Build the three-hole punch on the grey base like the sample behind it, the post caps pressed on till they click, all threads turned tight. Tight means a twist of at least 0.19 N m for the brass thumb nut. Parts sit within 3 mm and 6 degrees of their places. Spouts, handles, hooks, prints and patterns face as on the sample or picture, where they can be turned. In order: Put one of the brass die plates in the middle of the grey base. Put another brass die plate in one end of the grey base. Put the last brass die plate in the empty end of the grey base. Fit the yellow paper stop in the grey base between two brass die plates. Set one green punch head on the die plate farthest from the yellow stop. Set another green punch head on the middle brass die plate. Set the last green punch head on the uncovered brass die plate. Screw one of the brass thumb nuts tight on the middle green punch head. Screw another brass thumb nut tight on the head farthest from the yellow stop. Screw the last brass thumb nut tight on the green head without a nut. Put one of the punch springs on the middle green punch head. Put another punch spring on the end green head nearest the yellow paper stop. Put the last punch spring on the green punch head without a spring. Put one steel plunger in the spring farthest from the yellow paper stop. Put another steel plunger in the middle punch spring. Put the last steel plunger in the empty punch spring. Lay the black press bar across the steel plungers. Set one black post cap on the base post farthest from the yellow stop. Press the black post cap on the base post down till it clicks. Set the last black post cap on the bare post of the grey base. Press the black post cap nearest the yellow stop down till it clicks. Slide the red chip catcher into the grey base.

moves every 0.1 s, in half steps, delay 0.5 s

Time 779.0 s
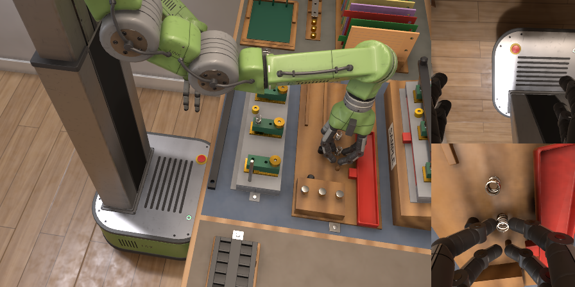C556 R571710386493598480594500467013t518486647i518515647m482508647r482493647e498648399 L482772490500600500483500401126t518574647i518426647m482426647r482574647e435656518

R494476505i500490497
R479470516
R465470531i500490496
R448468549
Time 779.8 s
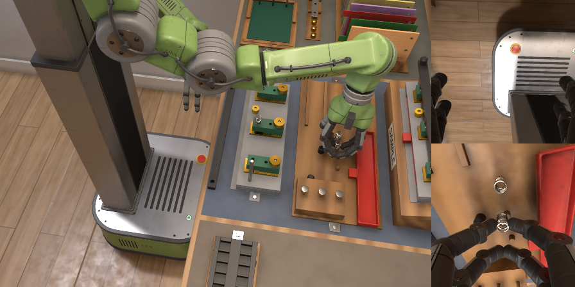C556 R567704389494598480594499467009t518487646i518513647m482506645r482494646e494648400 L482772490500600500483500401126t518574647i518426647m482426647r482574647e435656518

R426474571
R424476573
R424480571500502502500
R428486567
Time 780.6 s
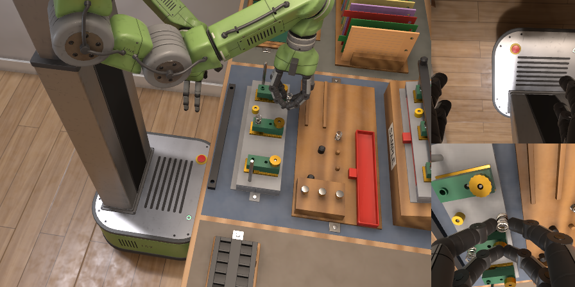C556 R538692417494598479594499467009t518487646i518512647m482506645r482494646e471648405 L482772490500600500483500401126t518574647i518426647m482426647r482574647e435656518

R496510504
R500506500
hold
hold
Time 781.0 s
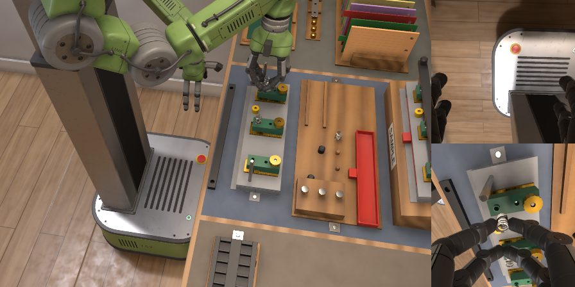C556 R527693427494598480594499467009t518487646i518512647m482506645r482494646e465648405 L482772490500600500483500401126t518574647i518426647m482426647r482574647e435656518

hold
R498502498
R498502496498500498500
R500504496498500496500
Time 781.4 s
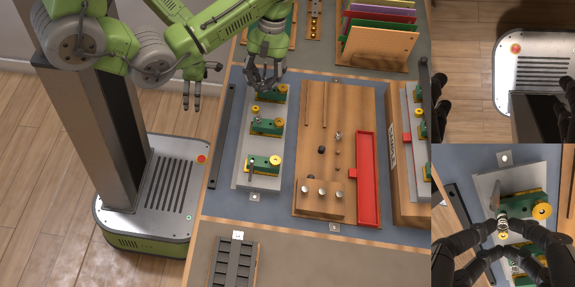C556 R527694428493598480594500467009t518487646i518512647m482506645r482494646e465649405 L482772490500600500483500401126t518574647i518426647m482426647r482574647e435656518

R500508496
R500510498
R500510500
R500510500
R500510498
R500508498
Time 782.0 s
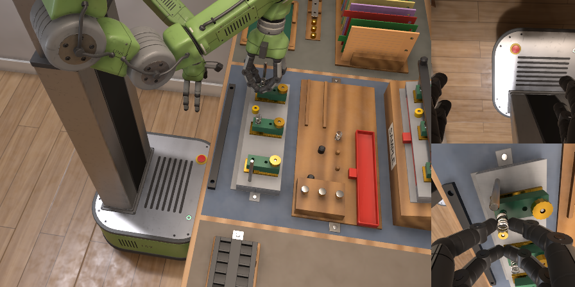C556 R527695427495598479594498466009t518487646i518512647m482506645r482494646e464651404 L482772490500600500483500401126t518574647i518426647m482426647r482574647e435656518

hold
hold
Rt500505498i500493497m500494497r500506497
Rt500502499i500497499m500498499r500502499
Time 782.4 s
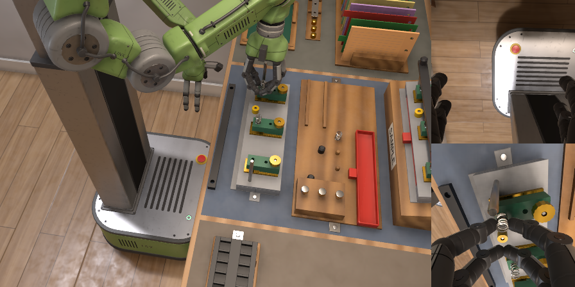C556 R527697427495598479594498466009t518487646i518512647m482506645r482494646e464652404 L482772490500600500483500401126t518574647i518426647m482426647r482574647e435656518

Rt500499500i500501500m500501500r500499500
Rt500499500i500501500m500501500r500499500
Rt500498500i500502500m500502500r500498500
Rt500497500i500502500m500502500r500498500
Rt500494500i500506500m500508500r500492500
Ri500505500m500510501r500490501
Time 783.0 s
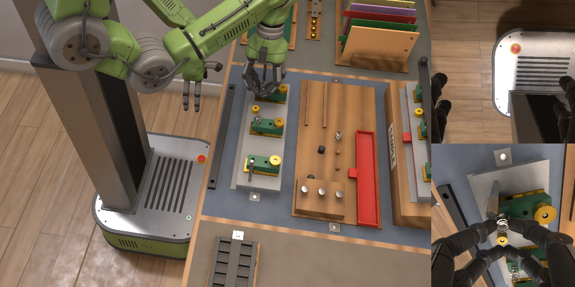C556 R527698427495598479594498467012t518486646i518514647m482507646r482493646e464653404 L482772490500600500483500401126t518574647i518426647m482426647r482574647e435656518

Rt500498500m500509501r500490501
hold
R498498500
R498486500m500502500
R500474498500496500500
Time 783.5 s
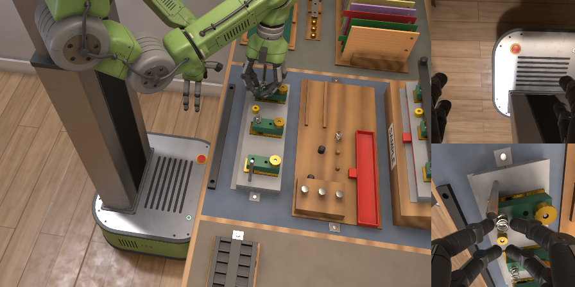C556 R527698427495598479594498467022t518480646i518518647m482513646r482487646e464653404 L482772490500600500483500401126t518574647i518426647m482426647r482574647e435656518

R511466493500480500500
R521466488502460500500
R531474485504440500500
R536484481504426500500e497496494
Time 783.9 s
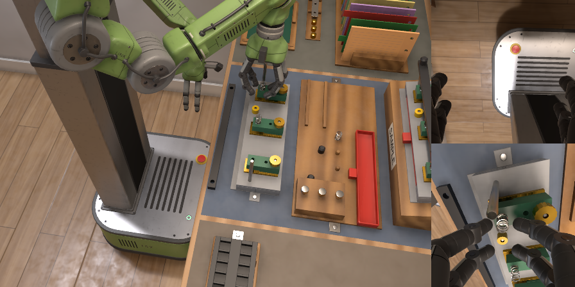C556 R527697427495598479594498466023t518481646i518520647m482519646r482481647e464652404 L482772490500600500483500401126t518574647i518426647m482426647r482574647e435656518

R540494478506420501500e499498494
R540498478506418501500e501498494
R540502478504420502500e504500496
R542502478504420502500e508498495
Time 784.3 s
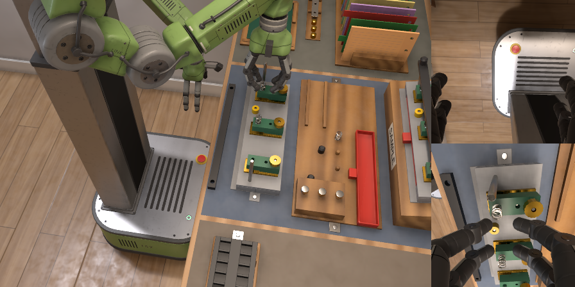C556 R531691425500598480600498492023t518481646i518520647m482520646r482481647e465649404 L482772490500600500483500401126t518574647i518426647m482426647r482574647e435656518

R542504478504420502500e514498497
R542506478504418504500e520496496
R540508478502420504500e524490498 Le500500500
R542506478502420504500
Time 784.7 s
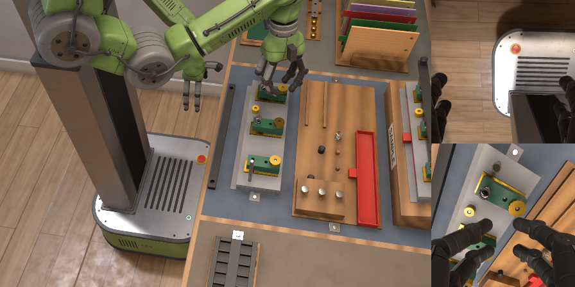C556 R540690421509599487588499548023t518481646i518520647m482520646r482481647e465648403 L482772490500600500483500401126t518574647i518426647m482426647r482574647e435655518

R540510478500418504500
R542508480500418504500
R542512480498420504500
R542512480498420504500
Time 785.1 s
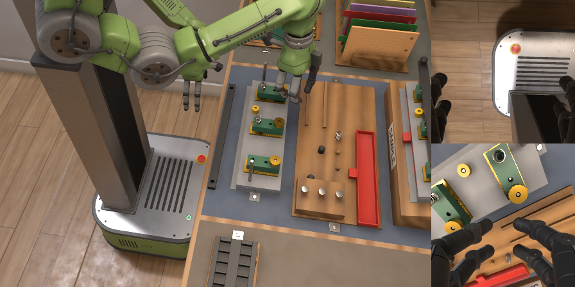C556 R549691417511599496548499588023t518481646i518520647m482520646r482481647e470647403 L482772490500600500483500401126t518574647i518426647m482426647r482574647e435655518

R542514478498418504500
R542514478498418504500
R540516480496420502500
R540518480496420502500
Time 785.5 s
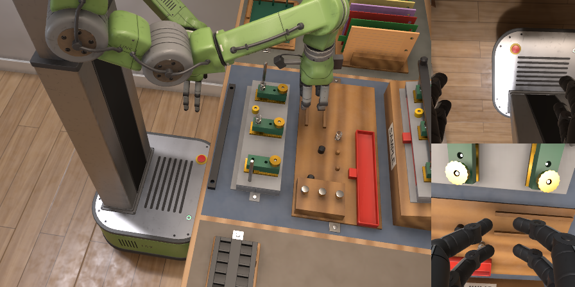C556 R558693413508600502492499600023t518481646i518520647m482520646r482481647e478644402 L482772490500600500483500401126t518574647i518426647m482426647r482574647e435655518

R539520483496424502500
R535524483496430500500
R525524488496448500500
R515520493498466498500
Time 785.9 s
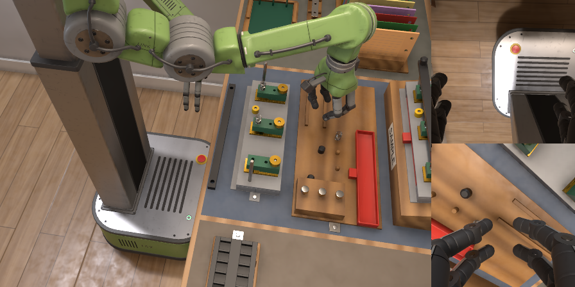C556 R567697409503600503438499579023t518481646i518520647m482520646r482481647e489640401 L482772490500600500483500401126t518574647i518426647m482426647r482574647e435655518

R506514495498484498500
R500512498
hold
hold
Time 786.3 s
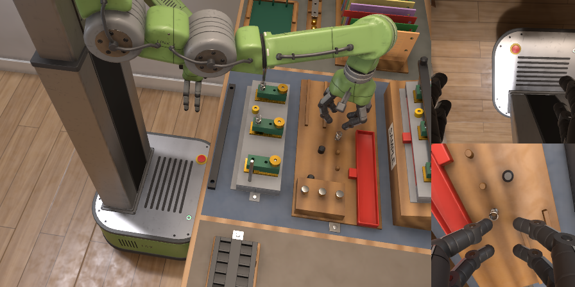C556 R574702406499600501409499541023t518481646i518520647m482520646r482481647e498637401 L482772490500600500483500401126t518574647i518426647m482426647r482574647e435655518

hold
R496510500
R496518502
R498520502
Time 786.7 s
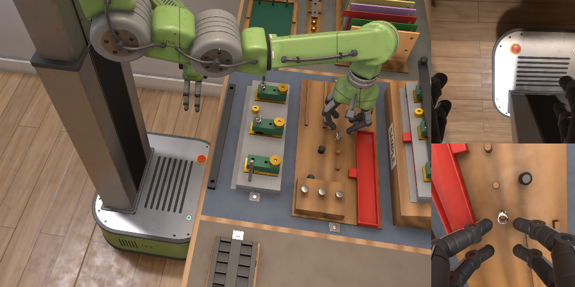C556 R576705405500600500406500534023t518481646i518520647m482520646r482481647e499638401 L482772490500600500483500401126t518574647i518426647m482426647r482574647e435655518

R500516500
R498516498
R498514498
hold
R498502500
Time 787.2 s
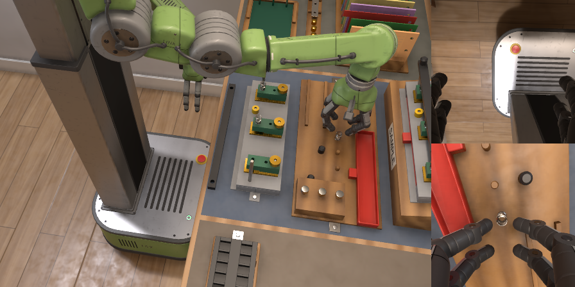C556 R575707406500600500406500534023t518481646i518520647m482520646r482481647e499639401 L482772490500600500483500401126t518574647i518426647m482426647r482574647e435655518

hold
hold
Rt500504500i500495500m500496500r500505500
hold
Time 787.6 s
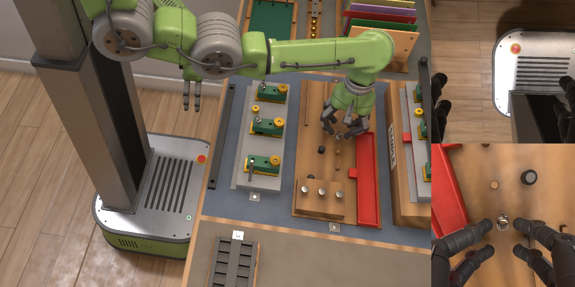C556 R575711406500600500406500534023t518481646i518520647m482520646r482481647e499640401 L482772490500600500483500401126t518574647i518426647m482426647r482574647e435655518

Rt500504500i500495500m500496500r500505500
Rt500504500i500495500m500495500r500506500
Rt500504500i500495500r500506500
Rt500504500i500495500m500495500r500506500
Rt500499500i500500499m500495500r500506500
